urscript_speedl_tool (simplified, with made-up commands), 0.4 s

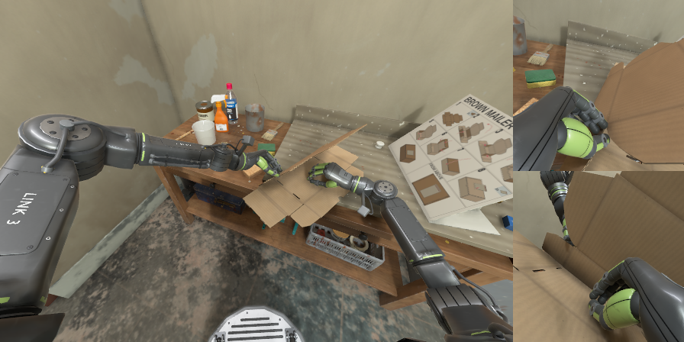R 214 484 452, -59 69 43, -57 -73 39, 0, tips 17 42 122, 21 56 125, 4 57 125, -12 57 122, -27 59 109. L 75 429 439, 75 63 -21, -26 -1 -97, 6, tips 15 -36 125, 21 -56 126, 4 -57 125, -13 -57 121, -28 -59 109. Base. Head -2 44. Camera 581, 0 70 72, 100 0 0

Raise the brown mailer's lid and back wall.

right: speedl(in_tool([0.001, 0.000, 0.000, 0.00, 0.00, 0.00]), a=5)
right: rq_move(163)
right: set_thumb([-0.006, 0.003, 0.002])
right: set_index([0.000, 0.000, 0.000])
right: set_middle([0.000, 0.000, 0.000])
right: set_ring([0.000, 0.000, 0.000])
right: set_little([0.000, 0.000, 0.000])
left: speedl(in_tool([-0.049, 0.017, -0.076, 0.02, 0.14, 0.01]), a=5)
left: rq_move(230)
left: set_thumb([-0.001, 0.001, -0.004])
left: set_index([0.000, -0.010, -0.001])
left: set_middle([0.000, -0.011, 0.000])
left: set_ring([0.000, -0.009, 0.000])
left: set_little([0.000, -0.010, 0.001])
set_base([0.000, 0.000, 0.000])
set_head([0.00, 0.00])
